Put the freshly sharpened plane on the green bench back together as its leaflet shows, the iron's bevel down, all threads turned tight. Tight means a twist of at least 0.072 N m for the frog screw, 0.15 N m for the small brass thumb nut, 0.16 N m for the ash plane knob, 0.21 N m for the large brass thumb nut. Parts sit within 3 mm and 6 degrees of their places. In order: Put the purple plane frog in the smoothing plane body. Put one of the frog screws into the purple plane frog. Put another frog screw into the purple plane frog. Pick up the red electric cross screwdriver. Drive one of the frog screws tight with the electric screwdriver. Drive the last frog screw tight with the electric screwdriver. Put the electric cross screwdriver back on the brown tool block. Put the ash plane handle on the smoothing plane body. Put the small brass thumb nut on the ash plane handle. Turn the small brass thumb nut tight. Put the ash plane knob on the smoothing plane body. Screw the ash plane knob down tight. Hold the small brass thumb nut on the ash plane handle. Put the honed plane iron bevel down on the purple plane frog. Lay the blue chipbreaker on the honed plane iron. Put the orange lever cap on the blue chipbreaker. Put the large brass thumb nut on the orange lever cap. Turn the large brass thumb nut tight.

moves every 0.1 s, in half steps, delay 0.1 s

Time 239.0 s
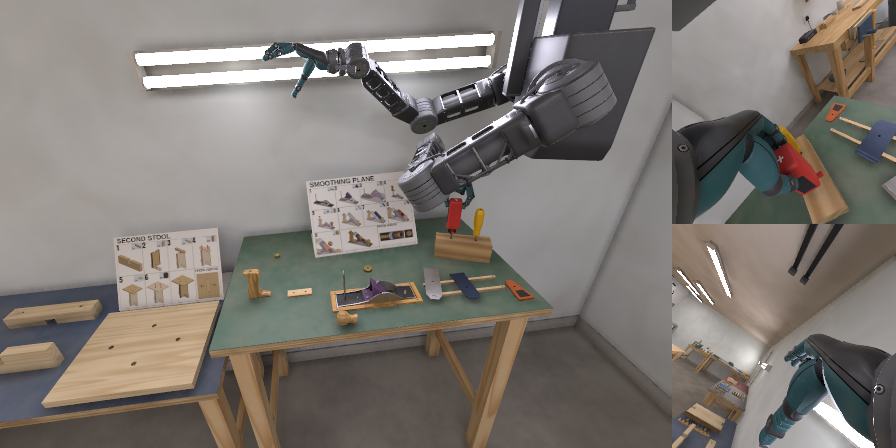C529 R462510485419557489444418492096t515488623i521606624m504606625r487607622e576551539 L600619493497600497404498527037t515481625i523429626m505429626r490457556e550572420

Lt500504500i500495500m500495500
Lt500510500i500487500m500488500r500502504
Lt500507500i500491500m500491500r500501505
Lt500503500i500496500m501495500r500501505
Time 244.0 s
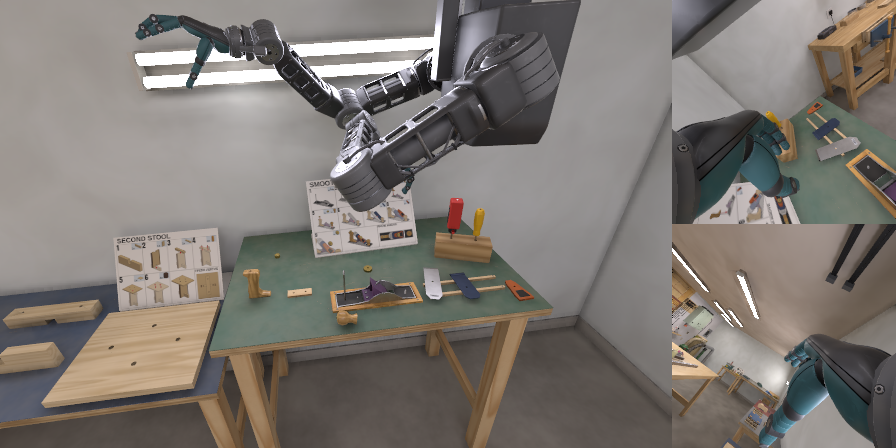C529 R408498428425557467448418477096t515488623i521606624m504606625r487607622e503539511 L538595474498600496400498499044t515483625i523424625m506424625r490460566e508556390

B551505538
B541503531
B530502523
B519500514
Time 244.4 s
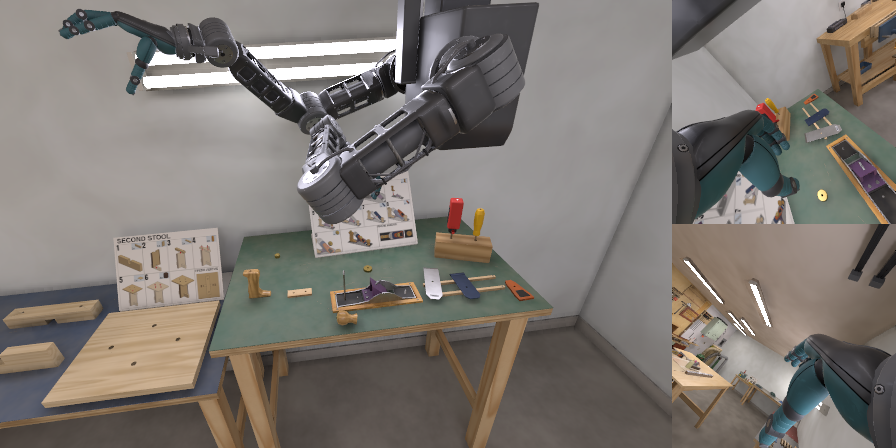C529 R390497405429557459451418471096t515488623i521606624m504606625r487607622e476539499 L515595466498600496401498488044t515483625i523424625m506424625r490460566e494556379

hold
hold
hold
hold
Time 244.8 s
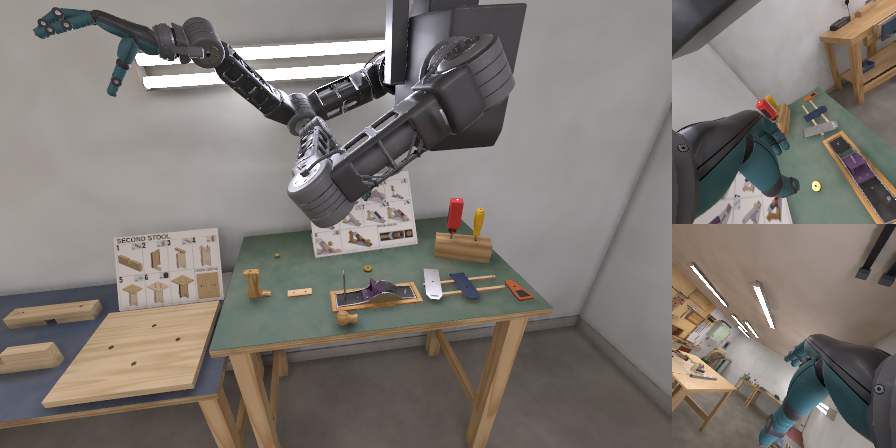C529 R387497401430557457451418470096t515488623i521606624m504606625r487607622e470539496 L510595464498600496401498485044t515483625i523424625m506424625r490460566e491556377

hold
hold
L494504499500496500500
L463520490500482500500
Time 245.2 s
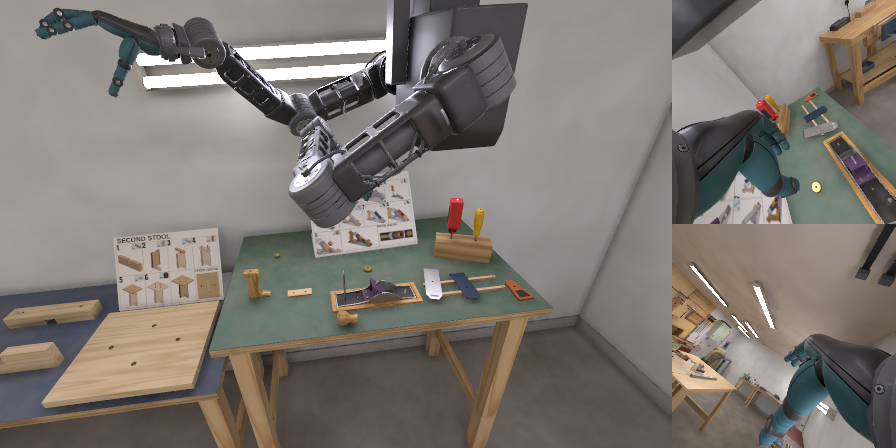C529 R387498401430557457452418470096t515488623i521606624m504606625r487607622e470539496 L510595464498600496401498485044t515483625i523424625m506424625r490460566e492556377

L428538481500464500500
L408548477500454500500
L406550478503454500500
L406550478503454500500
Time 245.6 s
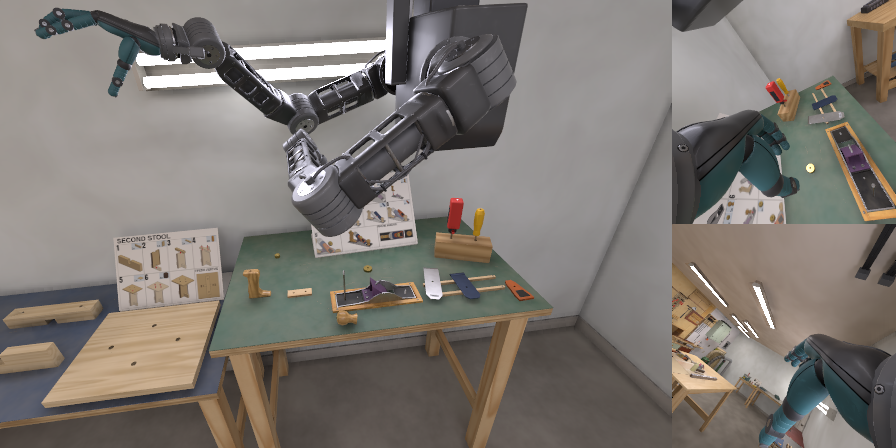C529 R387498401430557457452418470096t515488623i521606624m504606625r487607622e470539496 L496603461500600496408498462044t515483625i523424625m506424625r490460566e494557371

L406550475501452502500
L405548477500452500500
L405548477501454502500
L405550477501454502500e507504490
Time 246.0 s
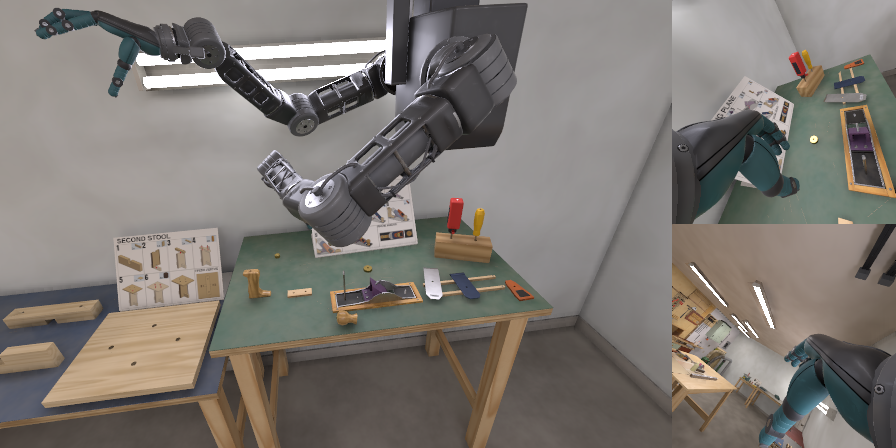C529 R387498401430557457451418470096t515488623i521606624m504606625r487607622e470539496 L477613456501600497425499434044t515483625i523424625m506424625r490460566e497559365

L408550477500452503500e505504494
L405548477500452503500e504504499
L406550478501452502500e505508506
L408550477501454502500
